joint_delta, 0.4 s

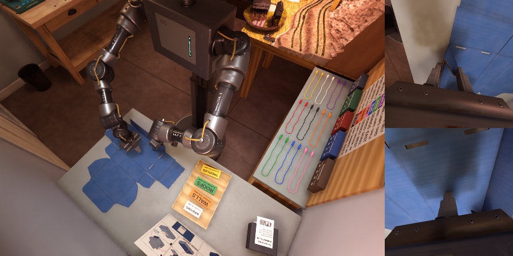R joints 66 4 -105 58 -51 -2 51, 533 -10 17, -1 27 -96, -100 -4 0, 0. L joints 67 22 -102 100 -58 -25 70, 445 83 72, 9 -23 -97, 100 0 9, 36. Torso joints 926. Base. Camera 663 537 1088, -36 -32 -88, -63 78 -3

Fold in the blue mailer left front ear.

R492492495479507508491500 L584530476485460592308490 B500500500
